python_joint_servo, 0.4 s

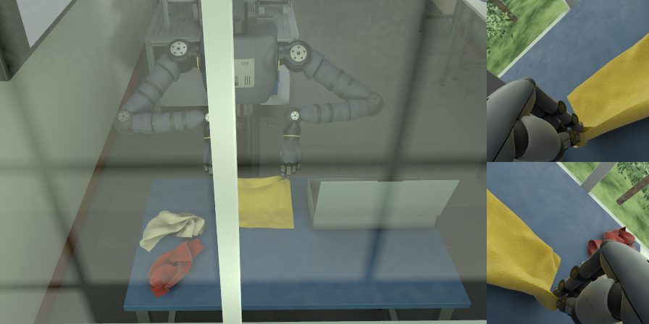R joints 56 37 -88 133 20 -91 84, 394 -65 125, 0 0 -100, 99 15 0, 0, tips 14 41 124, 23 48 125, 6 45 123, -10 43 56, -22 42 51. L joints 38 60 -71 141 18 -81 76, 380 184 126, 0 0 -100, -100 4 0, 0, tips 16 -45 123, 25 -52 126, 5 -43 122, -10 -43 56, -22 -42 51. Torso joints 761. Base. Camera 1815 107 1272, -80 -4 -60, -4 100 -2
right.servo_j([0.975, 0.641, -1.541, 2.317, 0.354, -1.585, 1.465])
right.gripper.move(0.000)
right.move_thumb(0.014, 0.041, 0.124)
right.move_index(0.023, 0.048, 0.125)
right.move_middle(0.006, 0.045, 0.123)
right.move_ring(-0.010, 0.043, 0.056)
right.move_little(-0.022, 0.042, 0.051)
left.servo_j([0.667, 1.050, -1.238, 2.465, 0.317, -1.421, 1.326])
left.gripper.move(0.000)
left.move_thumb(0.016, -0.045, 0.123)
left.move_index(0.025, -0.052, 0.126)
left.move_middle(0.005, -0.043, 0.122)
left.move_ring(-0.010, -0.043, 0.056)
left.move_little(-0.022, -0.042, 0.051)
torso.move(0.761)
base.move(0.000, 0.000, 0.000)

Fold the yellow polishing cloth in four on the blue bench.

right.servo_j([0.907, 0.644, -1.628, 2.339, 0.228, -1.588, 1.525])
right.move_thumb(0.018, 0.069, 0.111)
right.move_index(0.019, 0.034, 0.119)
right.move_middle(0.004, 0.036, 0.117)
right.move_little(-0.021, 0.042, 0.051)
left.servo_j([0.560, 1.057, -1.303, 2.482, 0.155, -1.402, 1.383])
left.move_thumb(0.019, -0.070, 0.110)
left.move_index(0.019, -0.035, 0.119)
left.move_middle(0.004, -0.035, 0.117)
left.move_little(-0.021, -0.042, 0.052)
torso.move(0.763)
